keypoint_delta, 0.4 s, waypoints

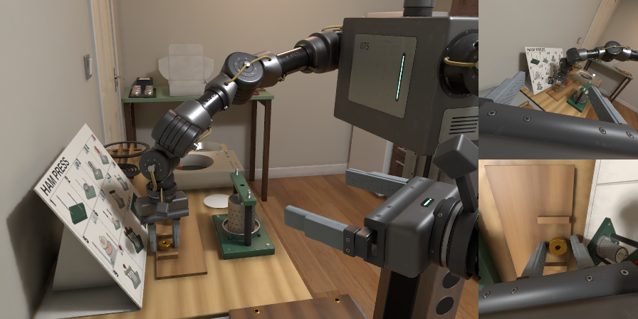R -169 501 791, 0 100 1, -91 0 -41, 43. L 105 186 394, -70 7 71, 71 -9 70, 110. Camera 1364, 1 34 94, 100 -2 0

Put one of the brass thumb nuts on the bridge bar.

R500499500481501490521501508 L500500500
